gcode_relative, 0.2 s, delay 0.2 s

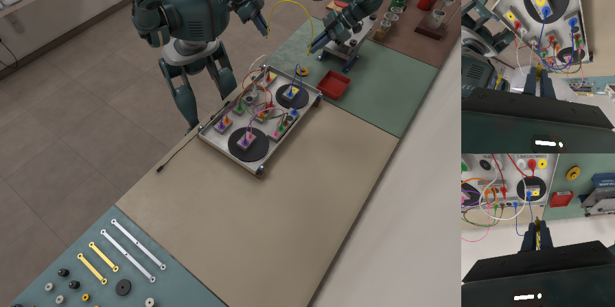R 341 121 293, 53 36 -76, -57 82 0, 9. L 510 205 294, -28 -57 -77, 91 -42 -2, 9. Base. Camera 1054 -463 924, -44 27 -86, 52 85 0

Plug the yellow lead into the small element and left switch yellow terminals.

T1 G91 G1 X0.0 Y0.0 Z0.0 A0.0 B0.0 C0.0 S0.1
T2 G91 G1 X0.0 Y0.0 Z0.0 A0.0 B0.0 C0.0 S0.1
M100 (base) -5.0 7.4 0.2
